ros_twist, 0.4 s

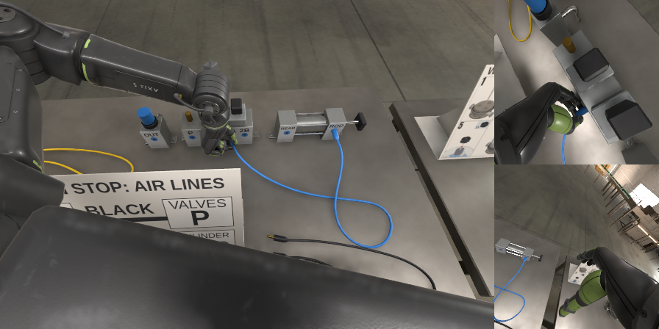R 362 -331 486, 0 0 -100, 100 0 0, 96, tips 15 -12 123, 21 106 124, 4 106 125, -13 107 122, -28 104 102. L 406 126 54, 24 -52 -82, 22 -79 57, 3, tips 13 -38 123, 24 -60 126, 6 -52 125, -10 -43 56, -22 -42 51. Base. Head 12 62. Camera 82 12 564, 46 10 -88, 21 -98 0

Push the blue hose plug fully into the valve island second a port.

right_twist: {linear: {x: 0.006, y: 0.001, z: -0.001}, angular: {x: 0.00, y: 0.00, z: 0.00}}
right_gripper: {position: 0.096}
right_thumb: {thumb_x: 0.000, thumb_y: 0.000, thumb_z: 0.000}
right_index: {index_x: 0.000, index_y: 0.000, index_z: 0.000}
right_middle: {middle_x: 0.000, middle_y: 0.000, middle_z: 0.000}
right_ring: {ring_x: 0.000, ring_y: 0.000, ring_z: 0.000}
right_little: {little_x: 0.000, little_y: 0.000, little_z: 0.000}
left_twist: {linear: {x: -0.012, y: 0.002, z: -0.008}, angular: {x: 0.00, y: 0.00, z: 0.00}}
left_gripper: {position: 0.020}
left_thumb: {thumb_x: -0.015, thumb_y: 0.129, thumb_z: 0.063}
left_index: {index_x: 0.011, index_y: -0.071, index_z: 0.028}
left_middle: {middle_x: 0.005, middle_y: -0.083, middle_z: 0.032}
left_ring: {ring_x: 0.000, ring_y: 0.004, ring_z: 0.013}
left_little: {little_x: 0.002, little_y: 0.006, little_z: 0.020}
cmd_vel: {linear: {x: 0.001, y: 0.000}, angular: {z: -0.001}}
head: {pan: 0.00, tilt: 0.00}
